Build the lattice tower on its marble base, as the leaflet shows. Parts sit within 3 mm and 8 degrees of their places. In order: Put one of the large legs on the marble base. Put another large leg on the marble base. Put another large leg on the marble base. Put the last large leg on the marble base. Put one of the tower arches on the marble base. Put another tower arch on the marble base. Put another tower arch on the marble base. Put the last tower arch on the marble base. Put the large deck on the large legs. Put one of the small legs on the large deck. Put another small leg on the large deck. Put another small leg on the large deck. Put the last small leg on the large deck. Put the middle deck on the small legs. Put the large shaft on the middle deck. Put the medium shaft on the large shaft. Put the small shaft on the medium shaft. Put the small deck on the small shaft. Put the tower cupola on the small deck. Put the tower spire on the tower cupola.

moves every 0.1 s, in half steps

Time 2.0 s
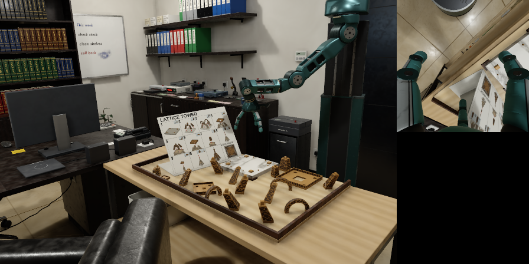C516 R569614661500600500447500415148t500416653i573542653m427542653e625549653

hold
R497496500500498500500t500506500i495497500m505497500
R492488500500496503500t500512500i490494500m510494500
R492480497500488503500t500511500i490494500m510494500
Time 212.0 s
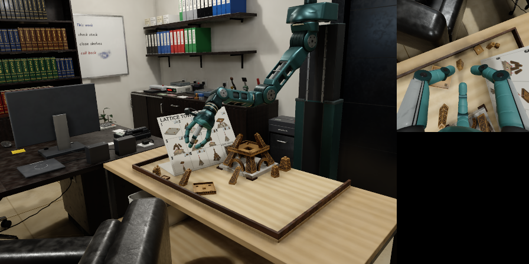C516 R487605561450587498517512598037t500473652i523513652m477513652e577562612

R500544500e500542500
R500538500e500542500
R500540500e500544500
R501544498e500544500
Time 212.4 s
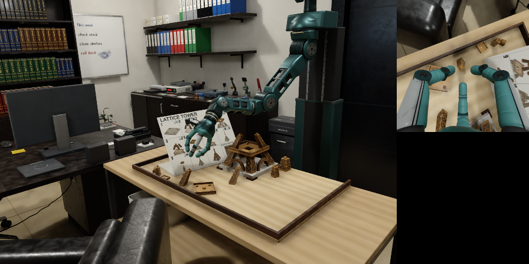C516 R487615561450587498516512598037t500473652i523513652m477513652e577572612

R501542498e500542500
R500540500e500542500
R500532500e499542502
R500520500e499534502
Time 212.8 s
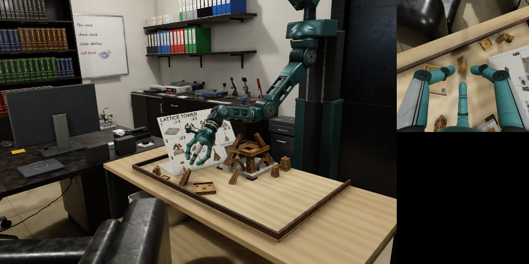C516 R487624561450587498517512598037t500473652i523513652m477513652e577581611

hold
hold
hold
hold
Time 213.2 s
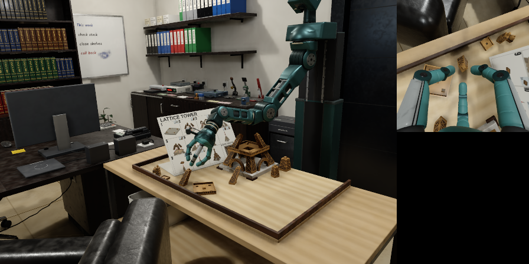C516 R487624561450587498516512598037t500473652i523513652m477513652e576583611

R497506501
R494512501498498499500
R490520501
R487528499
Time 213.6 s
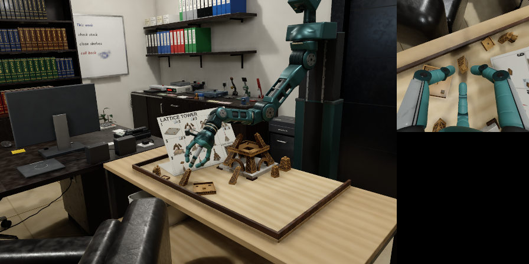C516 R486627561450587497516513598037t500473652i523513652m477513652e575582612

R482538498499498497500
R479542496
R479538499
R484532500
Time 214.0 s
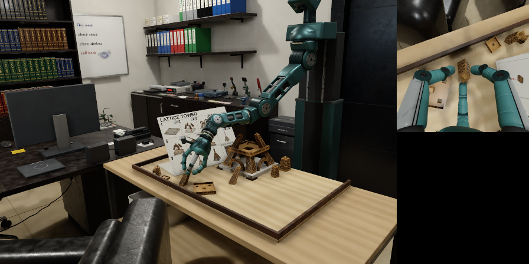C516 R482635561452587496515513598037t500473652i523513652m477513652e570576610

R491522499
R494514499
hold
hold
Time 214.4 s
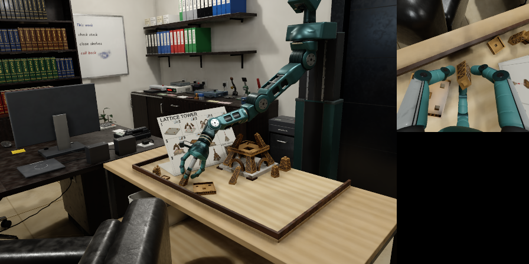C516 R480638561451587496515513598037t500473652i523513652m477513652e567571609

hold
Rt500503500i498499500m502499500
Rt500505500i496498500m504498500
hold
Rt500505500i496498500m504498500
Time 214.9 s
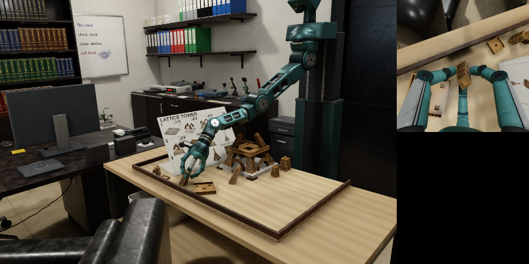C516 R480638561451587496515513598030t500478652i520512652m479512652e567571609

Rt500505500i496498500m504498500
Rt500505500i496498500m504498500
Rt500505500i496498500m504498500
Rt500503498i496498498m504498498
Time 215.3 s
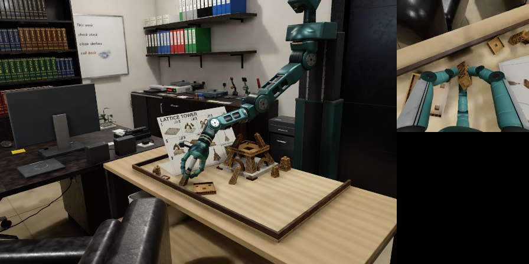C516 R480638561451587496515513598023t500482653i518510653m482510653e567571609

Rt500509496i488493494m512493494
Rt500514492i481489488m519489488
Rt500516492i480489488m520488488
R500496500t500515492
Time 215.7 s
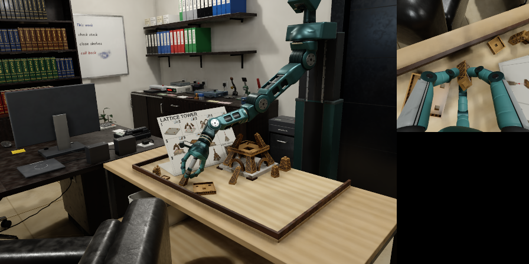C516 R480639561452587496515513598020t500483652i516509652m483510652e567571609

R500490500t500514493
R500482500
R500478500
R500476500
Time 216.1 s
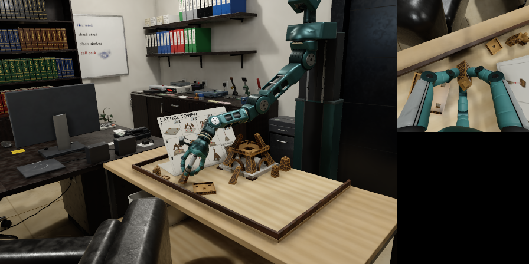C516 R480635561451587496515513598020t500483652i516509652m483510652e568573609

R500476500
R502482501
R502488501
hold
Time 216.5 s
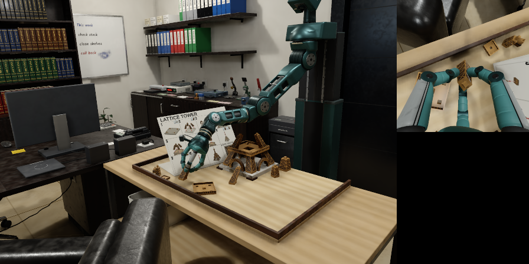C516 R480631561452587496515513598020t500483652i516509652m483510652e569574610

hold
R500498500
hold
hold
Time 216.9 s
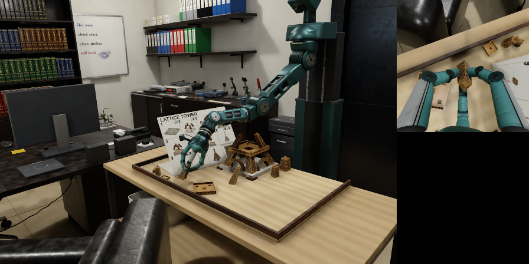C516 R480631561451587496515513598020t500483652i516509652m483510652e569574610

Ri482490489
R500492500e500492500
R500480500e500480500
R500464500e502468501
R500452500i482491490m520488488e502464501
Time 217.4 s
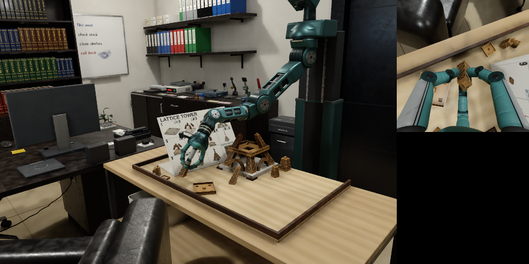C516 R480627561451587496515513598020t500483652i516509651m483510652e569571610

R500450500i482491490e502464501
R500460500i482491490e502464501
R500466500i481491490e502464501
R500466500i481491490e503464499
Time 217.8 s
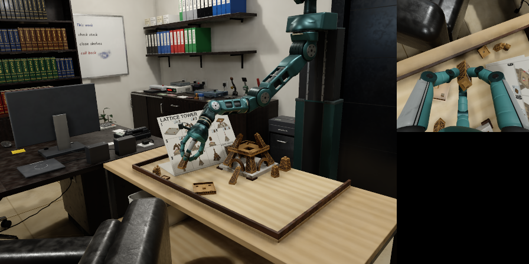C516 R480617561451587496515513598020t500483652i516509651m483510652e569563610

R500462500i481491490e503464499
R502464501i481491490e502464501
R502462501i481491490e502462501
R500462500i481491490e500460500
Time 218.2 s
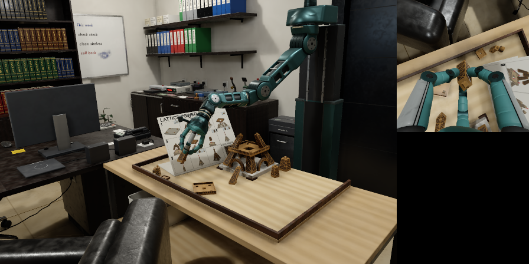C516 R480609561451587496515513598020t500483652i516509652m483510652e570555610

R500460500i481491490e500460500
R500462500i481491490e501460498
R500470500i481491490e500458500
R500482500i481491490e498468499
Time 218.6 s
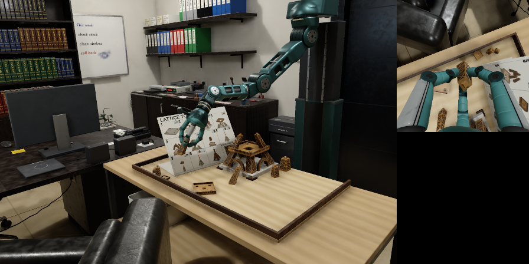C516 R480602561451587496515513598020t500483652i516509652m483510652e569546610

R500494500i481491490
Ri481491490
Ri481491490
Ri481492490
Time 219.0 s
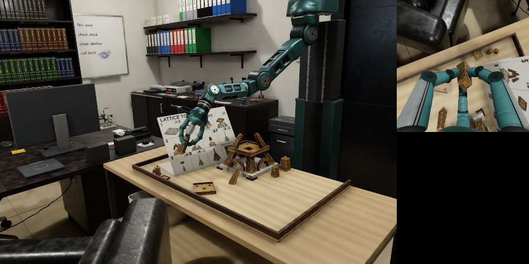C516 R480601561451587496515513598020t500483652i516509652m483510652e569544610

Ri481492489
R503498499503498502500i481492489
R504498500507496504500i481492490
R506500501512490507500i481492490
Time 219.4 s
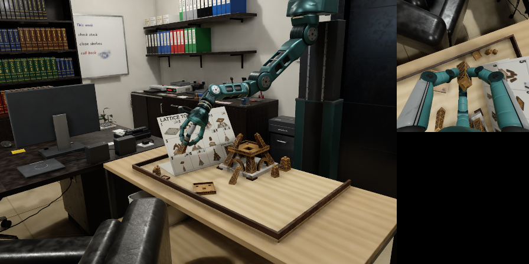C516 R481601561450586498512510599020t500483652i516509652m483510652e570545610

R509500505518482509500i481492490
R511502509526474511500i481492490
R513502513534466514500i481492490
R516502517542458516500i481492490
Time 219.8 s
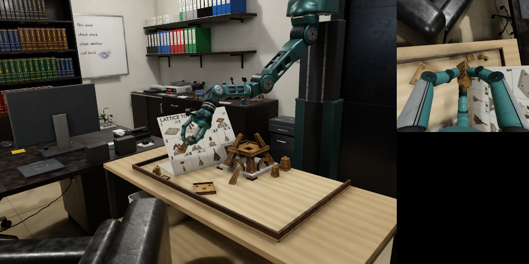C516 R483601563442581504491488599020t500483652i516509652m483510652e572548610

R519502519546454517500i481492490
R521502520549452516500i481492490
R522502521550450514500i481492490
R521502522548450513500i481492490
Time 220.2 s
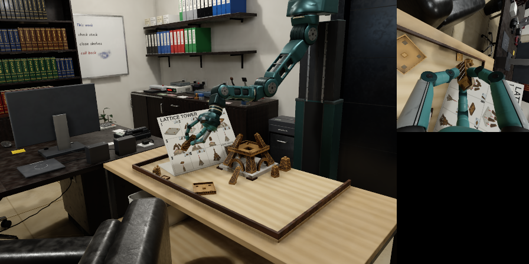C516 R487601568430571508460452578020t500483652i516509652m483510652e577553610

R523502524549450511500i481492490
R523500524549450511500i481492490m521488487
R523500524548450510500i481493490
R525500525549450509500i481493490
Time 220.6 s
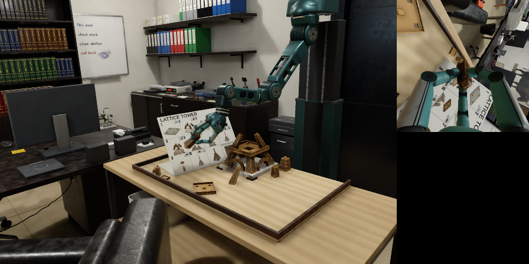C516 R492601573422562503443427537020t500483652i516509652m483510652e582558612

R525498525550448507500i481493490
R525496527549448504500i481493490
R527496528549448504500i481493490
R529496529548448501500i481493490
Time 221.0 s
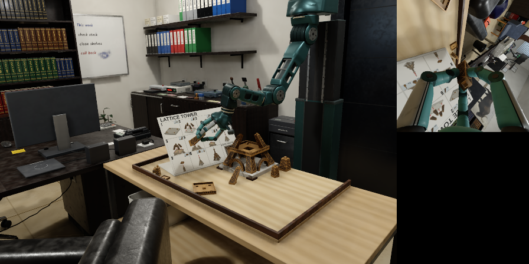C516 R498601579420560494442420485020t500483652i516509652m483510652e588563614

R530494528549448500500t499513493i481493490
R532494529549448497500t499513493i481493490
R535494531550448495500t499513493i481493490
R536492534548448494500t499513494i481493490
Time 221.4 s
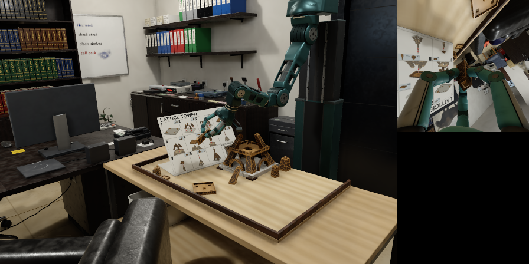C516 R505599585426566486455436437020t500483651i516509652m483510652e593567617

R538490533547448492500t499513494i481493490
R538488533548450490500t499513494i481493490
R539486531548450487500t499513493i481493490
R543486533548450483500t499513493i481493490
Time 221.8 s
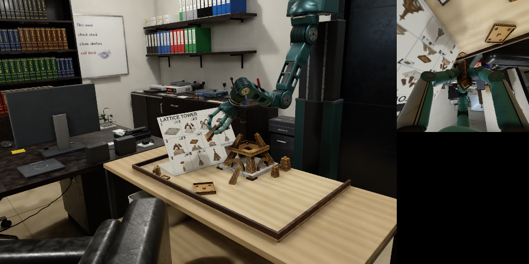C516 R514597593438577485482467407020t500483651i516509652m483510652e598570619

R545484534548450480500t499513493i481493490
R546486535549450478500t499513494i481493490
R547484534548450475500t499513494i481493490
R550484533547452473500t499513494i481493490
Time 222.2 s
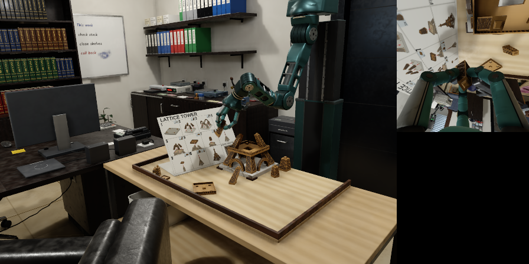C516 R524594600456590495516502401020t500483651i516509652m483510652e601571620

R552486534547454470500t499513494i481493490
R553488532545454469500t499513494i481493490
R554490531544454466500t499513494i481493490
R555494529544454463500t499513494i481494490
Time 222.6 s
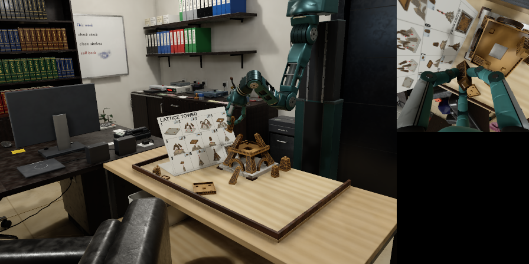C516 R537592608477596515551525418020t500483652i516509652m483510652e604572620

R554498526540454461500t499513494i481494490m521487487
R551506520538456460500t499513494i481494490m521487487
R551516512534456460500t499513494i481494490m521487487
R547530508529460464500t499513494i481494490m521487487
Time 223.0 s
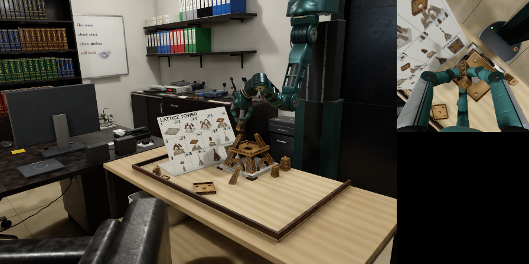C516 R548594613497593537581524447020t500483652i516509652m483510652e608574621

R543542503523464467500t499513494i481494491m521487487
R533552499516474474500t499513494i481494491
R522554499508484484500t499513494i481494491
R512546500504492490500t499513494i481494490
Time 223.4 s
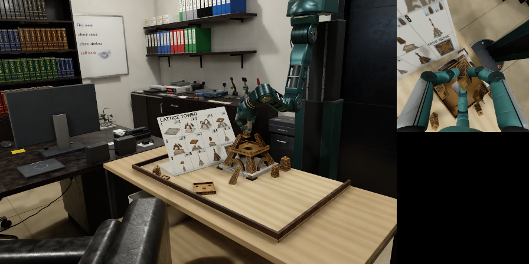C516 R555604613504588547592514464020t500483652i516509652m483510652e613576624

R506532499500496496500t499513494i481494490
R503518499t499513493i481494490
Rt499513493i481494490
Rt499513493i481494490
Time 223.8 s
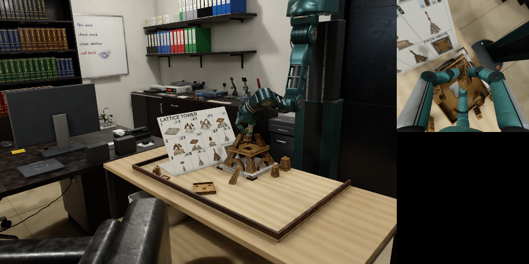C516 R555608613505588547593513465020t500483651i516509652m483510652e614576625

Rt499513494i481494490m521487487
Rt499513494i481494490m521487487
Rt499513494i481494490m521487487
Rt499513494i481494491m521487487
Rt499513494i481494491
Rt499513494i481494491
R499502502t499513493i481494490m521487486
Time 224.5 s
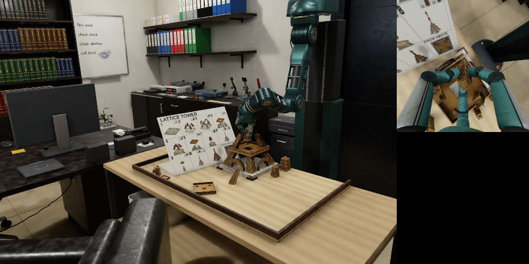C516 R555608613505588546593513465020t500483652i516509652m483510652e614576625

R499504502t499513494i481494490m521487486
R499508502502498501500t499513494i481494491m521487487
R499512502t499513494i481494490m520487487
R499512502t499513494i481494490m520487487
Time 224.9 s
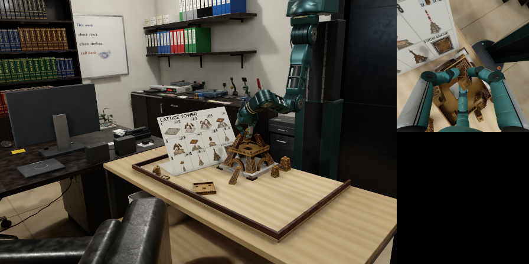C516 R555610613504588547593514466020t500483652i516509652m483510652e615576625

R500510500t499513494i481494490m520487487
R500510500t499513493i481494490m520487487
R500510500t499513493i481494490m520487487
R500508500t499513494i481494491m520487487
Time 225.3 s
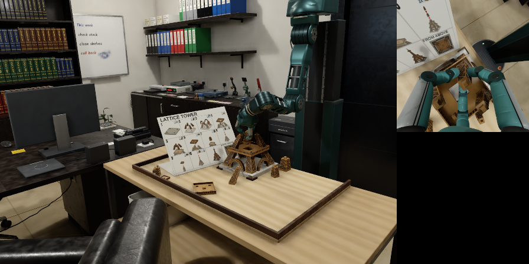C516 R555612613504588547593514466020t500483651i516509652m483510652e615577626

R500508500t499513494i481494490m520487487
R500506500t499513494i481494490m520487487
Rt499513494i481494491m520487487
Rt499513494i481494491m520487487
R500500500t499513494i481494491m520487487
Rt499513494i481494491m520487487
Rt499513494i481494491m520487487
Rt499513494i481494491m520487487
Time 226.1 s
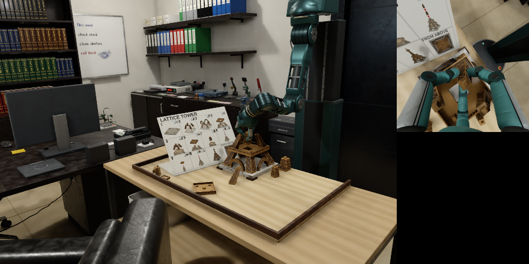C516 R555613613504588547593514466021t500482652i516509652m482510652e615577626

Rt499513494i481494491m520487487
Rt499512494i482493491m519488488
Rt500506497i491497496m510494495
Rt500499500i500500501m500500501
Ri501500500m499500500
Rt500498500i501501500m499501500
Rt500498500i502501499m499501499
Rt500497499i503502499m498501499
Rt500493500i506503500m494503500
Rm495503500
